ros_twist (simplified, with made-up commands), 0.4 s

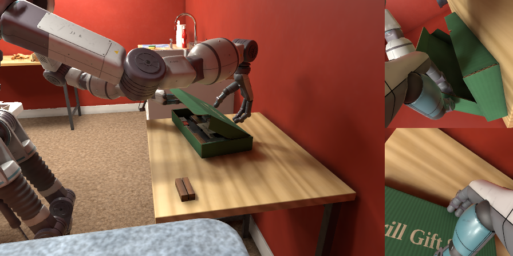R 791 11 113, -62 3 -79, 79 -3 -62, 86, tips 21 5 153, 30 111 154, 6 111 154. L 642 234 110, 99 6 -9, -7 99 -13, 0, tips 20 -50 152, 28 -66 154, 5 -69 154. Base. Camera 459 -1064 502, 16 91 -38, 98 -17 -1

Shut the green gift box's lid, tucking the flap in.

right_twist: {linear: {x: -0.002, y: -0.001, z: -0.056}, angular: {x: 0.01, y: 0.04, z: 0.00}}
right_gripper: {position: 0.086}
right_thumb: {thumb_x: 0.000, thumb_y: 0.000, thumb_z: 0.000}
right_index: {index_x: 0.000, index_y: 0.000, index_z: 0.000}
right_middle: {middle_x: -0.001, middle_y: 0.003, middle_z: 0.002}
left_twist: {linear: {x: 0.000, y: 0.000, z: 0.000}, angular: {x: 0.00, y: 0.00, z: 0.00}}
left_gripper: {position: 0.000}
left_thumb: {thumb_x: 0.000, thumb_y: 0.000, thumb_z: 0.000}
left_index: {index_x: 0.000, index_y: 0.000, index_z: 0.000}
left_middle: {middle_x: 0.000, middle_y: 0.000, middle_z: 0.000}
cmd_vel: {linear: {x: 0.000, y: 0.000}, angular: {z: 0.000}}
